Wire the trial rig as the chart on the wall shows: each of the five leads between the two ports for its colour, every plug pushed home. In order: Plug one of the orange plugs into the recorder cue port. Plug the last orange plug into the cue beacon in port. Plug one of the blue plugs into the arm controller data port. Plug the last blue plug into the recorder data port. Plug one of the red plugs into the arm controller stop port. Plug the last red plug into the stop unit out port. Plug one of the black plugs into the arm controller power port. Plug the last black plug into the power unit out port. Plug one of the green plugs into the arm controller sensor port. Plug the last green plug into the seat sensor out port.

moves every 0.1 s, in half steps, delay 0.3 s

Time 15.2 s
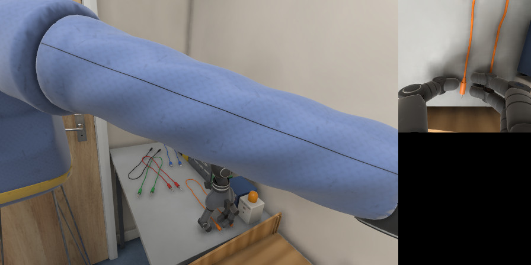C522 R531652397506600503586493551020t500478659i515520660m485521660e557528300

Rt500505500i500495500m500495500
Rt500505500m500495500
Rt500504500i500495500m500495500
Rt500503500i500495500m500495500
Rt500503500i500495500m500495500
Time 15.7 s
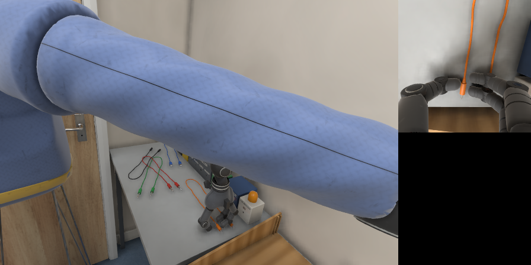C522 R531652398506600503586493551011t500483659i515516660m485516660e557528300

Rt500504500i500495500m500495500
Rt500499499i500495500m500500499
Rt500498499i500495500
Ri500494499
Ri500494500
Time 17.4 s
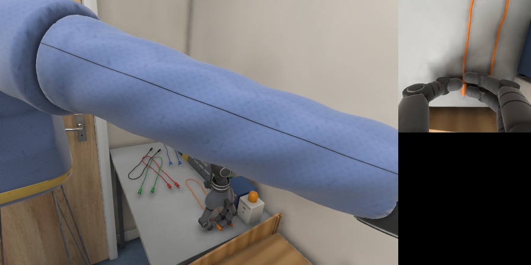C522 R531652398506600503586493551002t500485658i515507660m485512660e557528300

R497440510497468500500t500504498i500497498m500497499
R495454516496454502500
R494474521494442501500t500505498i500496498m500496499e510476523
R492488522494436501500m500495498e514458537
R494492523494436501500t500506497i500495497e512464536
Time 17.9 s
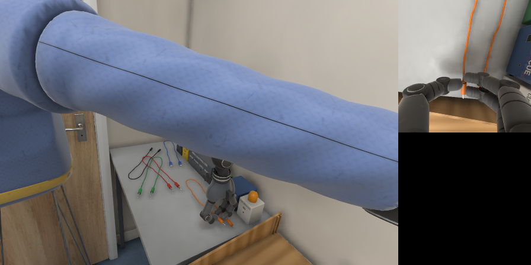C522 R530640400505600504572494569002t500485658i515507660m485512660e558523300

R492496522496436502500t500507497i500494497m500494497e506486528
R494498521496436502500t500507496e504496524
R495500522497436500500t500508496i500493496e504496524
R498502524497436500500
R501504527497436503500t500509495i500492495m500493496
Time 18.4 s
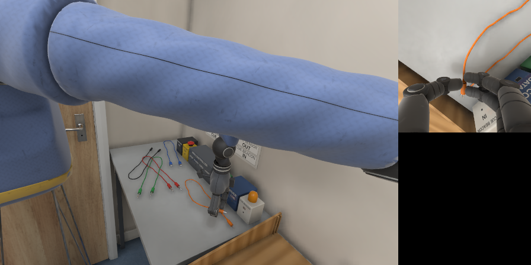C522 R529639406503600501518498598002t500485659i515507661m485512660e561516310

R506508531497438503500
R521514535499450502500
R532518536500462500500t500510494i500491495m500491496e503498528
R530514527500478500500e502500517
R522508518e501504506
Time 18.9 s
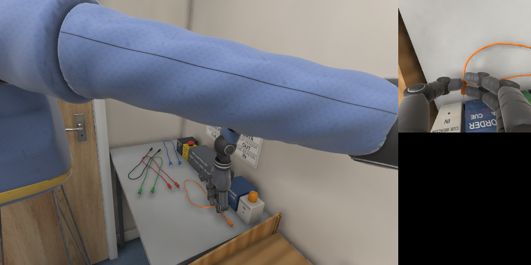C522 R532641414500600500462500592002t500485659i515507661m485512660e562516319

R509504508t500512493i500490494m500490495
hold
hold
Rt500513492i500488493m500489494
hold
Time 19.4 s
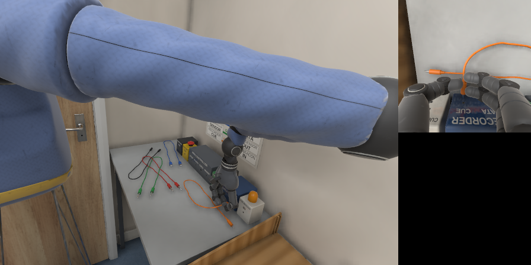C522 R537644418500600500453500588002t500485659i515507661m485512661e562516323

Rt500514491m500488493
hold
Rt500515491i500487492m500487493
hold
Rt500516490i500486492
Ri500486491m500486492
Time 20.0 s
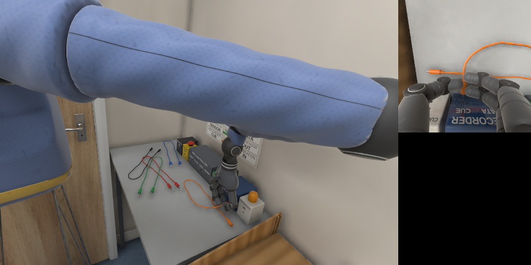C522 R537644418500600500453500588001t500486659i515507661m485512661e562516323

hold
hold
hold
hold
hold
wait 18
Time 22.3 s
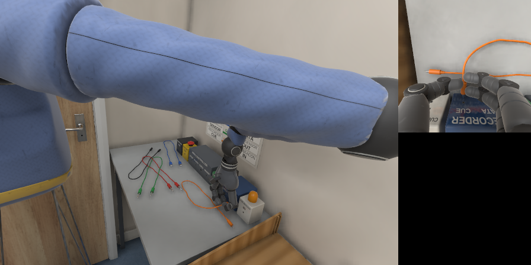C522 R537644418500600500453500588001t500486659i515507661m485512661e562516323

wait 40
R500496500501498498500
R503494503503494497500
R505492504502494494500
R505494504
R506498505
R506498505
R506498505
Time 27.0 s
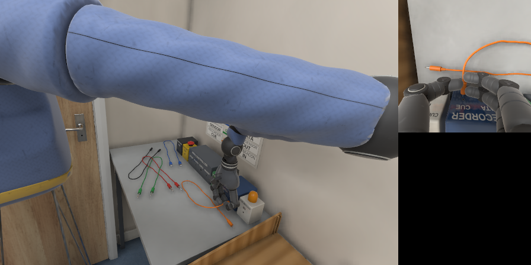C522 R539644419503600501450500587001t500486659i515507661m485512661e562516322

R506498505500498500500
R508496506
R509496508500498500500
R509496508
R511496509
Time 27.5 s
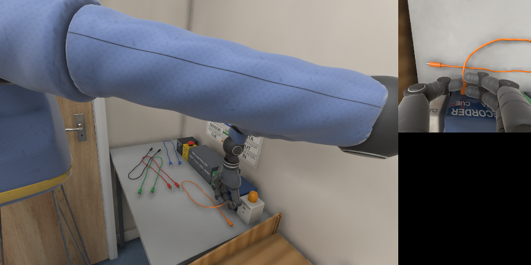C522 R541644420502600501449500586001t500486659i515507661m485512661e562516323

R512496510
R515496510
R512496510
R497498500500500500500
hold
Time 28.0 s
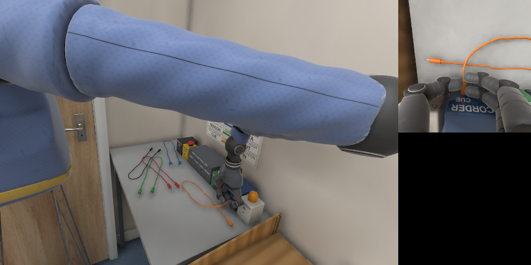C522 R542644421502600501449500586001t500486659i515507661m485512661e562516324

hold
hold
R499496502
hold
hold
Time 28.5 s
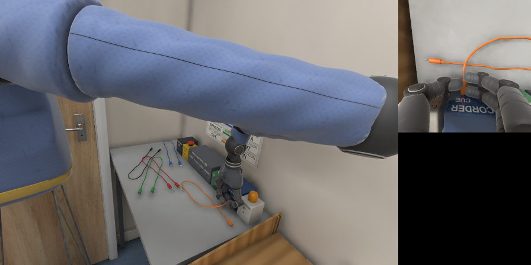C522 R542644421502600501449500586001t500486659i515507661m485511661e562516324

R497496500501500498500
hold
R496496499
hold
hold
hold
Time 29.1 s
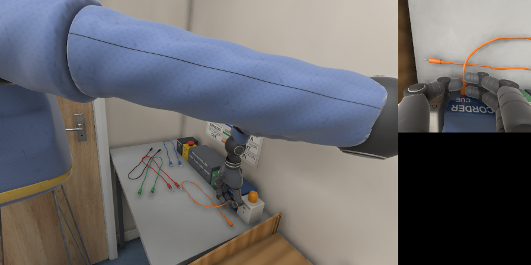C522 R542644421502600502449500586001t500486659i515507661m485511661e562516323

Rt500512492i500492494m500491494
Rt500504497i500501498m500498498
R497496500t500500499i500507499m500502499
Rt500499499i500507499
Ri500506500m500502500
R496496499t500496500i500506500m500505500
R494486498t500496500
R487472494500498500500t500496500i500504500m500504500
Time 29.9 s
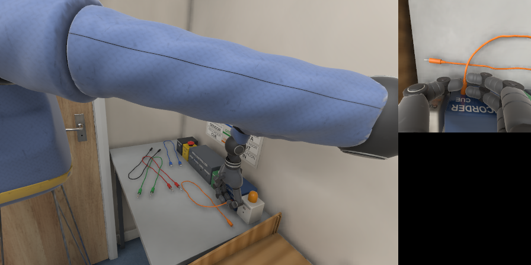C522 R542644421502600502449500586007t500485658i515514660m485514660e562516323

R468462482t500496500i500504500m500504500
R455462474502496501500t500496500i500504500m500504500
R465474482503494505500t500492500i500507500m500508500
R484488495505492507500t500496500i500504500m500504500
R496496502505490507500t500490502i500510500m500510500
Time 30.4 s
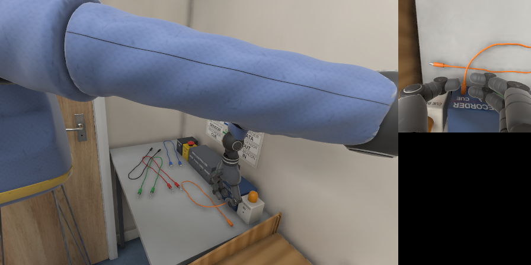C522 R536637417502600503447499585019t500479658i515520660m485520660e562513319

R501498506505488507500t500497500i500503500m500503500
R505500507505488507500t500491501i500510502m500510502
R505504507506490505500t500498499i500502500m500502500e498500480
R503514505508490506500t500493503i500510506m500510506
R502522504506490505500t500492509i500510510m500510510
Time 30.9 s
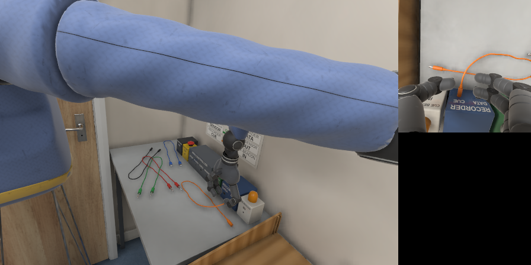C522 R535636417495600508439491579041t500468659i515531661m485531661e562514313

R500532503505494504500t500490511
R500534503
R499520502i500501502m500501502
Rt500496502
R497496500t500500499
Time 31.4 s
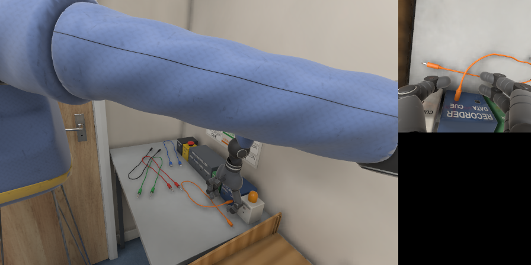C522 R536644418491599511435486575063t500457670i515542671m485542671e561517311

Rt500502498
R496500499
R493510499t500501500
R487516497t500499501
R473510489
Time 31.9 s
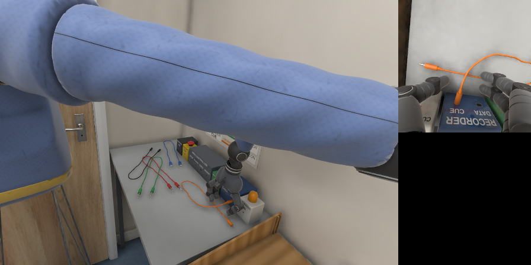C522 R536645418491599511435486575062t500458669i515542672m485542672e561518311

R459502477
R454498471e497500482
R456496472
R456498475
R456498475
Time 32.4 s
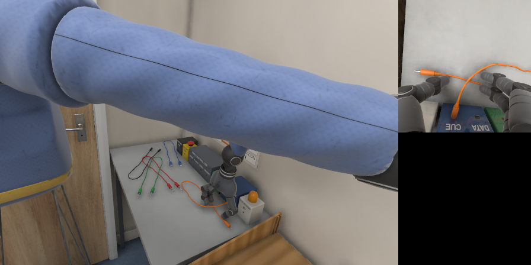C522 R527647413492599511435486575064t500456670i515542672m485542672e560520309

R456494475
R464486478t500503497i500496494m500496494
R479472488t500507496i500497499m500497499
R491462495t500512496i500493499m500492499
R497462500t500502495i500496492m500496492e501478496
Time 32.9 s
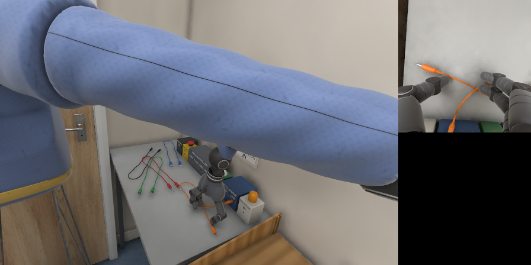C522 R517645407491599511435486575059t500458669i515539669m485540669e559521304

R497470500t500504492i500492491m500492491
R499478502t500502498i500502500m500502500
R497486500t500505499i500497501m500497501
R497492500t500497499i500499497m500499497
Rt500498497i500499495m500499495
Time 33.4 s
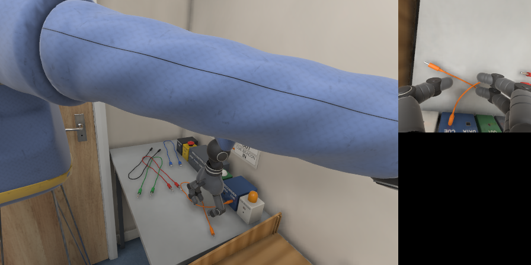C522 R517638407491599511435486575044t500467661i515533663m485533663e560516303

Rt500499498i500500497m500500497
Rt500502499i500499499m500499499
Rt500501500i500496499m500496499
Rt500501500i500498500m500499500
R497498500500504500500t500502499
R499498494496522502500m500500501
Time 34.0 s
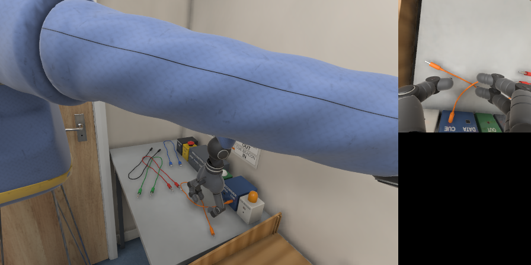C522 R517637407491599511435486575042t500467659i515532660m485531660e560516303

R503496487493542502500t500501500m500499500
R507496482490560502500t500502499i500497499m500497499e499498489
R509498479490572502500t500503501i500497500m500497500e498496490
R509498479490578502500t500504499i500496499m500496499
R509498476489580501500t500503500i500497500m500497500
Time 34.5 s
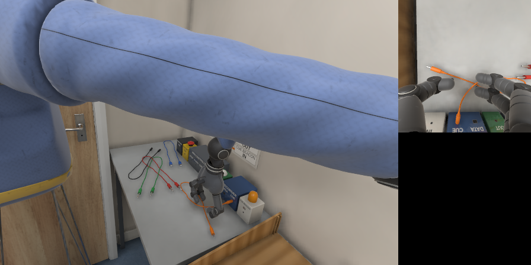C522 R518637405492599510454488588039t500469658i515530660m485530660e560516302

R510496478490580500500t500502499i500498499m500497499
R511496480493580499500t500505498i500495498m500495498e496500489
R509498479493580499500t500499500i500499500m500499500
R509500479491580498500t500503499i500496499m500496499
R508504478491578498500t500501502i500499502m500500502
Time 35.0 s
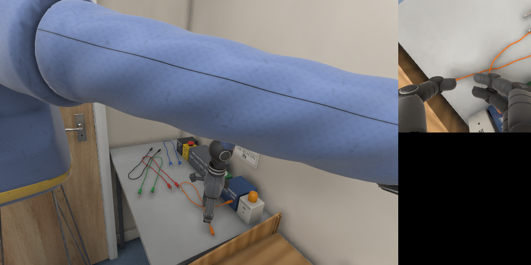C522 R522637398496600505535497594028t500474657i515525659m485524659e559516299

R508512481494570498500t500503500i500498500m500498500e498506490
R504522485497552497500t500499501i500501501m500501501
R502524491497530497500t500500501i500500501
R500514497498512499500t500500501m500500501
hold
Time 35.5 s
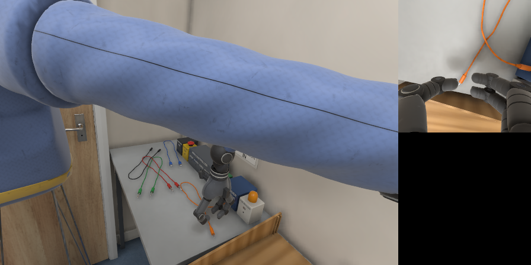C522 R525640392499600500586500552024t500476658i515522659m485522660e558518297

hold
R497500500
R496520502500498500500
R495540503501496498500
R496540502
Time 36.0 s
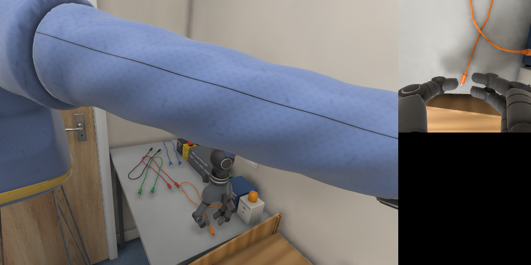C522 R525643392500600500588500547024t500476659i515522660m485522660e558520298

R497528500
R497514500
hold
R497496500500500500500
Rt500504500i500495500m500495500
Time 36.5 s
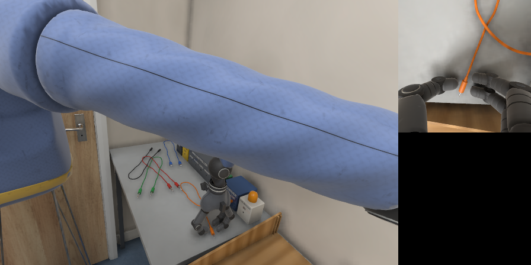C522 R525652392500600500587500549024t500476659i515522660m485522660e558525299

Rt500505500
Rt500505500i500495500m500494500
Rt500504500i500494500m500494500
Rt500503500i500495500m500495500
Rt500503500i500494500m500494500
Rt500504500i500494500m500494500
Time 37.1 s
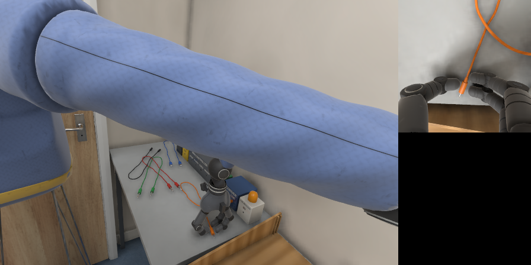C522 R525652392500600500587500549014t500481659i515517660m485517660e558525299

Rt500504500i500494500m500494500
Rt500500499i500499499m500499499
Rt500504497i500496497m500496497
hold
Ri500496498m500496498
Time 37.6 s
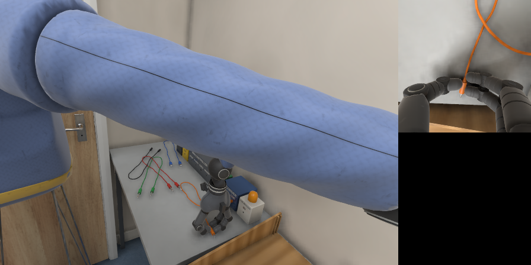C522 R525652392500600500587500549004t500484660i515511662m485510661e558525299

hold
hold
R497478500
R497456500500496500500e502474491
R503444503500478500500e503464493
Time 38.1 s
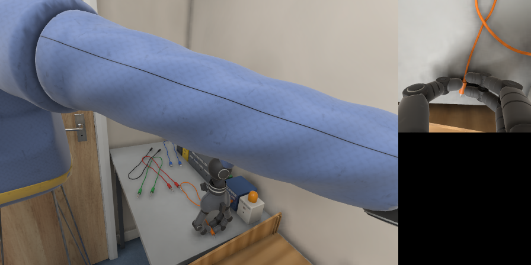C522 R525651392500600500587500549003t500484659i515510660m485510660e558525299

R507444503500458500500
R512458504498442499500t500506498i500495498m500495498
R515476507498432499500
R513490506499430502500e500490503
R513494506499430502500t500507496i500494497m500494497e502488501
